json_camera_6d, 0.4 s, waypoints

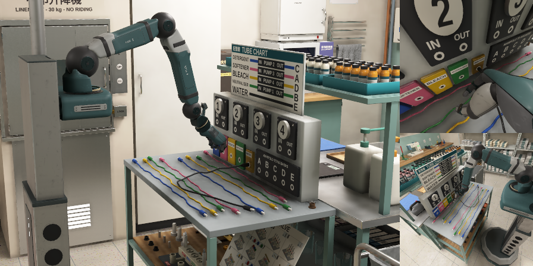R 71 65 2438, -1 58 82, 85 43 -30, 12, tips 15 28 125, 16 66 125, 6 43 74. Camera 707, 0 -98 -22
{"arm": {"position": [0.071, 0.065, 2.438], "rotation": [0.526, -0.693, 0.493, 0.850, 0.434, -0.297], "gripper": 0.012, "thumb": [0.015, 0.028, 0.125], "index": [0.016, 0.066, 0.125], "middle": [0.006, 0.043, 0.074]}}

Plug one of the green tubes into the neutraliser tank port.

{"arm": {"position": [0.030, 0.051, 2.538], "rotation": [0.016, -0.726, 0.688, 0.996, 0.070, 0.052], "gripper": 0.012, "thumb": [0.015, 0.027, 0.125], "index": [0.015, 0.066, 0.126], "middle": [0.006, 0.044, 0.074]}}
